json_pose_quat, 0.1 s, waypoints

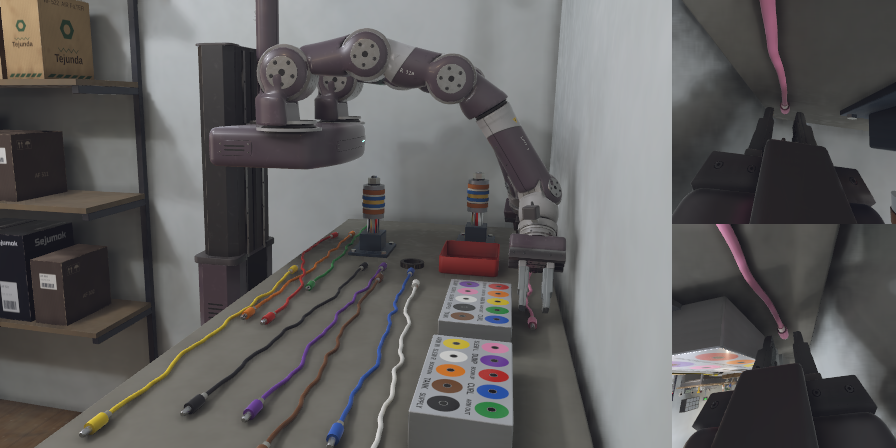R 544 -279 917, -2 -64 -77, 100 -2 -1, 27. L 546 361 914, 11 73 -67, -99 15 0, 30. Base. Camera 485 -1331 1257, -27 94 -20, 96 27 0
{"right": {"position": [0.544, -0.279, 0.917], "rotation": [0.237, 0.670, 0.660, -0.245], "gripper": 0.027}, "left": {"position": [0.546, 0.361, 0.914], "rotation": [0.307, -0.596, 0.694, 0.263], "gripper": 0.030}, "base": [0.000, 0.000, 0.000]}

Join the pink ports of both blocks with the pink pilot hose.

{"right": {"position": [0.542, -0.290, 0.901], "rotation": [0.238, 0.672, 0.656, -0.248]}, "left": {"position": [0.547, 0.372, 0.900], "rotation": [0.307, -0.599, 0.691, 0.263]}, "base": [0.001, 0.000, 0.000]}
